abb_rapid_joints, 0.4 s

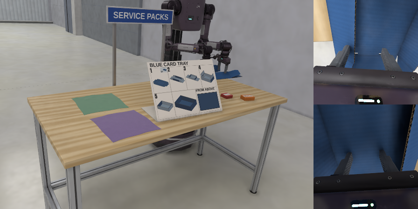R joints 2 3 -51 93 56 -94 -90, 348 -8 15, 0 0 -100, 100 -10 0, 60. L joints 0 -4 -7 98 -32 -108 -56, 405 144 53, -11 11 -99, -99 8 11, 71. Torso joints 845. Base. Camera 1781 -1538 533, -75 55 -37, 57 82 7
T_ROB_R: MoveAbsJ [2.1,2.6,-51.0,93.1,56.2,-94.1,-89.7], vmax, fine, tool0;
T_ROB_R: g_MoveTo 59.9;
T_ROB_L: MoveAbsJ [-0.5,-3.7,-7.3,98.2,-32.0,-107.7,-55.9], vmax, fine, tool0;
T_ROB_L: g_MoveTo 70.5;
Set_torso [845.1];
Set_base [0.0,0.0,0.0];

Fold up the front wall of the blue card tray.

T_ROB_R: MoveAbsJ [0.6,1.0,-48.9,91.1,55.5,-91.4,-90.9], vmax, fine, tool0;
T_ROB_R: g_MoveTo 60.3;
T_ROB_L: MoveAbsJ [3.0,-4.1,-7.2,97.0,-31.9,-108.3,-56.6], vmax, fine, tool0;
T_ROB_L: g_MoveTo 69.9;
Set_torso [844.1];
Set_base [0.1,0.0,0.0];
